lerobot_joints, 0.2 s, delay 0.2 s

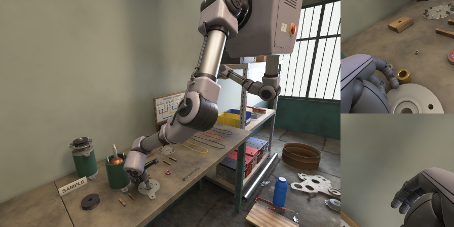R joints -4 11 124 39 -35 -23, 544 -221 428, 71 29 -65, 60 24 76, 36, tips 15 22 124, 23 73 126, 5 73 125, -11 40 66, -27 38 59. L joints -16 31 72 77 -37 -46, 286 424 17, -9 -24 -97, -98 20 4, 33, tips 15 -13 111, 24 -79 113, 5 -44 74, -11 -40 66, -27 -38 60. Torso joints 713. Base. Camera -305 738 556, 74 -61 -29, -65 -76 -6
{"right_j1.pos": -4.2, "right_j2.pos": 11.4, "right_j3.pos": 123.7, "right_j4.pos": 39.4, "right_j5.pos": -35.1, "right_j6.pos": -23.1, "right_grip.pos": 38, "right_thumb_x.pos": 14.7, "right_thumb_y.pos": 21.5, "right_thumb_z.pos": 124.3, "right_index_x.pos": 22.8, "right_index_y.pos": 72.7, "right_index_z.pos": 125.7, "right_middle_x.pos": 5.0, "right_middle_y.pos": 72.5, "right_middle_z.pos": 125.2, "right_ring_x.pos": -11.3, "right_ring_y.pos": 40.2, "right_ring_z.pos": 66.2, "right_little_x.pos": -27.0, "right_little_y.pos": 37.6, "right_little_z.pos": 59.3, "left_j1.pos": -15.6, "left_j2.pos": 30.7, "left_j3.pos": 71.7, "left_j4.pos": 76.5, "left_j5.pos": -37.3, "left_j6.pos": -46.0, "left_grip.pos": 34, "left_thumb_x.pos": 15.2, "left_thumb_y.pos": -13.2, "left_thumb_z.pos": 111.4, "left_index_x.pos": 23.7, "left_index_y.pos": -78.8, "left_index_z.pos": 112.6, "left_middle_x.pos": 5.0, "left_middle_y.pos": -43.7, "left_middle_z.pos": 74.1, "left_ring_x.pos": -11.3, "left_ring_y.pos": -40.0, "left_ring_z.pos": 66.1, "left_little_x.pos": -27.1, "left_little_y.pos": -37.9, "left_little_z.pos": 59.7, "t1.pos": 713.2, "forward.pos": 0.0, "left.pos": 0.0, "turn_left.pos": 0.0}

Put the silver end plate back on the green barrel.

{"right_j1.pos": -4.3, "right_j2.pos": 11.4, "right_j3.pos": 123.7, "right_j4.pos": 39.4, "right_j5.pos": -35.1, "right_j6.pos": -23.1, "right_grip.pos": 38, "right_thumb_x.pos": 14.8, "right_thumb_y.pos": 21.3, "right_thumb_z.pos": 124.3, "right_index_x.pos": 22.9, "right_index_y.pos": 72.8, "right_index_z.pos": 125.7, "right_middle_x.pos": 5.0, "right_middle_y.pos": 72.5, "right_middle_z.pos": 125.1, "right_ring_x.pos": -11.5, "right_ring_y.pos": 40.2, "right_ring_z.pos": 65.5, "right_little_x.pos": -27.1, "right_little_y.pos": 37.7, "right_little_z.pos": 59.1, "left_j1.pos": -17.2, "left_j2.pos": 31.2, "left_j3.pos": 71.6, "left_j4.pos": 78.9, "left_j5.pos": -36.4, "left_j6.pos": -48.2, "left_grip.pos": 35, "left_thumb_x.pos": 15.3, "left_thumb_y.pos": -13.2, "left_thumb_z.pos": 111.4, "left_index_x.pos": 24.1, "left_index_y.pos": -79.3, "left_index_z.pos": 112.1, "left_middle_x.pos": 5.0, "left_middle_y.pos": -43.9, "left_middle_z.pos": 73.8, "left_ring_x.pos": -11.5, "left_ring_y.pos": -40.5, "left_ring_z.pos": 65.8, "left_little_x.pos": -27.2, "left_little_y.pos": -38.1, "left_little_z.pos": 59.3, "t1.pos": 713.2, "forward.pos": 0.0, "left.pos": 0.0, "turn_left.pos": 0.0}
